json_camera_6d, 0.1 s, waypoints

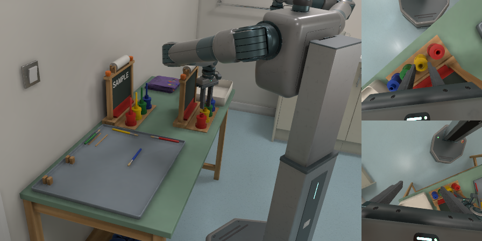R 475 -397 1889, -6 89 46, -76 26 -59, 128. L 135 -83 1950, -5 89 45, -74 27 -62, 40. Base. Camera 1671, 6 -89 -46
{"right": {"position": [0.475, -0.397, 1.889], "rotation": [0.643, 0.386, -0.662, -0.764, 0.257, -0.592], "gripper": 0.128}, "left": {"position": [0.135, -0.083, 1.950], "rotation": [0.673, 0.367, -0.642, -0.738, 0.270, -0.619], "gripper": 0.040}, "base": [0.000, 0.000, 0.000]}

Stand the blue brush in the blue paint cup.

{"right": {"position": [0.475, -0.397, 1.888], "rotation": [0.643, 0.381, -0.665, -0.764, 0.256, -0.592], "gripper": 0.128}, "left": {"position": [0.127, -0.087, 1.917], "rotation": [0.681, 0.367, -0.634, -0.731, 0.274, -0.625], "gripper": 0.027}, "base": [0.000, 0.000, 0.000]}
